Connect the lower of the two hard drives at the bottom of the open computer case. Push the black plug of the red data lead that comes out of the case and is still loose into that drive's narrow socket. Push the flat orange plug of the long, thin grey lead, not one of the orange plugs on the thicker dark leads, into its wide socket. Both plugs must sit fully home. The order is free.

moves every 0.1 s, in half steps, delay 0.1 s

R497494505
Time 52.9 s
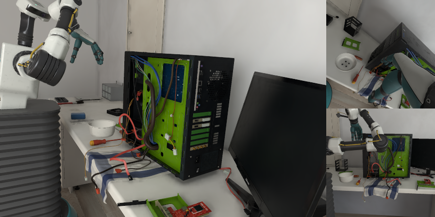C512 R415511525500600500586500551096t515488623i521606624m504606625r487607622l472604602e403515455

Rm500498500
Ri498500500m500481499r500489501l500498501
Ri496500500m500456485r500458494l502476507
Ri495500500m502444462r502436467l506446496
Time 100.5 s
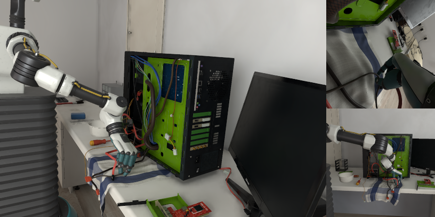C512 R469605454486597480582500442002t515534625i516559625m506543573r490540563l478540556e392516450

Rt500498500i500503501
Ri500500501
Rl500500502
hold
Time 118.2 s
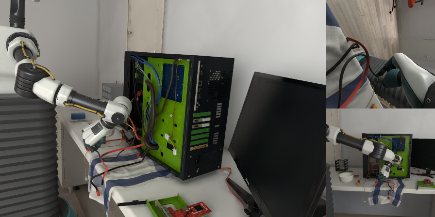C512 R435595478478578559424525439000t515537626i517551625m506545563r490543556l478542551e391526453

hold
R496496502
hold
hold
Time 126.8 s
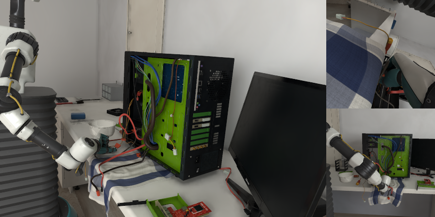C512 R449607510573534559438495578000t514539626i516553626m506545563r489543556l478542551e365548454

R496502502502500494500
R499500502
hold
hold
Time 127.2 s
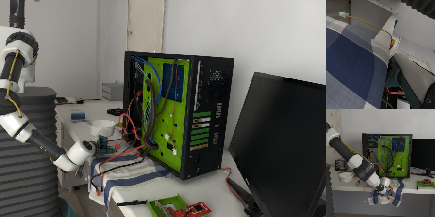C512 R448608510575529560439497579000t514539626i516553626m506545563r489543556l478542551e363550455

hold
R499490502499502504500
R501482503498502513500
R501472503497502522500
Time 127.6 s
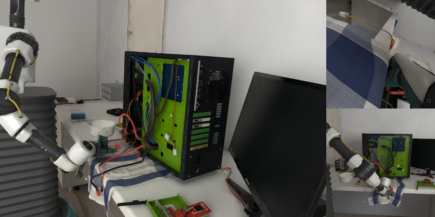C512 R448608510575530559439496579000t514539626i516553626m506545563r489543556l478542551e363549455

R503468502496500527500
R504466505495500528500
R507466507496500531500
R510468510497500532500
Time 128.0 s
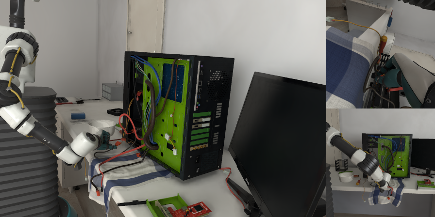C512 R449603510569544558441488580000t514539626i516553626m506545563r489543556l478542551e367541450

R510470510497500532500
R512472511497500532500
R512474511497498529500
R513478509497498525500
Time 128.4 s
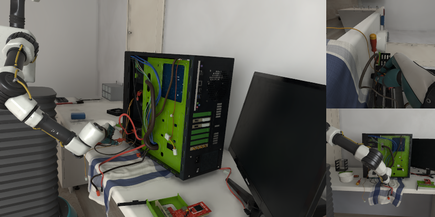C512 R451599512558559557444478580000t514539626i516553626m506545563r489543556l478542551e374535448

R510482507499500519500
R504488505499500512500
hold
hold
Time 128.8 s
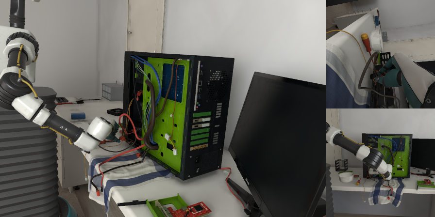C512 R452596513548567556448471580000t514539626i516553626m506545563r489543556l478542551e377535450

hold
R501496503
R502494504
R504492505499502502500
